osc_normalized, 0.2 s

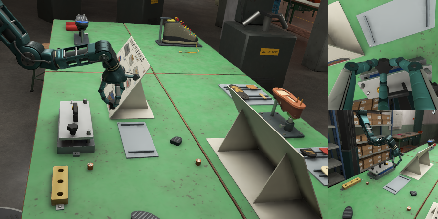R 527 -251 140, 1 0 -100, -95 -30 -1, 31, tips 0 -23 152, 22 12 151, -20 12 152. Base. Camera -166 -1318 746, 61 66 -44, 76 -63 11

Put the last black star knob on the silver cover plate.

[0.000, 0.000, 0.000, 0.000, 0.000, 0.000, 0.78, 0.000, 0.000, 0.000, 0.000, 0.000, 0.000, 0.000, 0.000, 0.000, -0.262, -0.014, 0.179]
